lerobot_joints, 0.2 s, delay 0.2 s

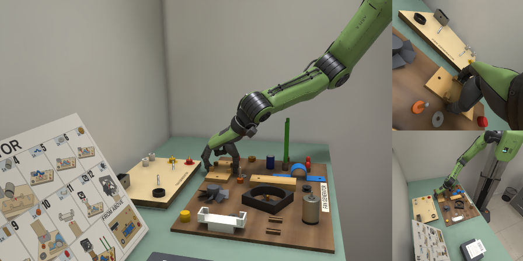R joints -6 37 83 -64 57, 391 -508 25, -15 -11 -98, 61 -79 0, 60, tips 16 8 125, 23 84 125, 6 83 125, -10 40 59. Torso joints 878. Base. Camera 1036 293 428, -55 -79 -27, -82 58 -3
{"j1.pos": -5.8, "j2.pos": 36.9, "j3.pos": 83.2, "j4.pos": -64.0, "j5.pos": 56.8, "grip.pos": 63, "thumb_x.pos": 16.2, "thumb_y.pos": 8.2, "thumb_z.pos": 124.9, "index_x.pos": 23.3, "index_y.pos": 84.0, "index_z.pos": 125.5, "middle_x.pos": 5.9, "middle_y.pos": 83.0, "middle_z.pos": 125.3, "ring_x.pos": -9.9, "ring_y.pos": 40.2, "ring_z.pos": 58.6, "t1.pos": 878.0, "forward.pos": 0.0, "left.pos": 0.0, "turn_left.pos": 0.0}

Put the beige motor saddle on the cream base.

{"j1.pos": 3.7, "j2.pos": 36.9, "j3.pos": 80.0, "j4.pos": -69.2, "j5.pos": 51.2, "grip.pos": 47, "thumb_x.pos": 16.1, "thumb_y.pos": 34.7, "thumb_z.pos": 121.6, "index_x.pos": 23.3, "index_y.pos": 72.3, "index_z.pos": 124.4, "middle_x.pos": 5.8, "middle_y.pos": 64.6, "middle_z.pos": 121.1, "ring_x.pos": -9.9, "ring_y.pos": 41.6, "ring_z.pos": 56.4, "t1.pos": 878.0, "forward.pos": 0.0, "left.pos": 0.0, "turn_left.pos": 0.0}
